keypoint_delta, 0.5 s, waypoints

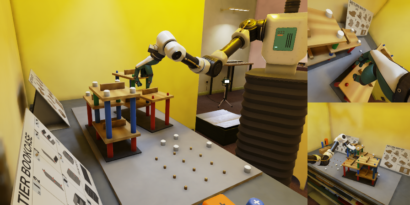R -45 205 959, 0 100 1, -88 -1 47, 30, tips 15 24 124, 24 69 125, 6 69 125, -10 41 66, -22 39 59. Base. Camera 450, 0 30 96, 100 -1 0

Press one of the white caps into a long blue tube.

R577611370511499512492500487t500500500i500501500m500500500r500500500l500500500 B500500500
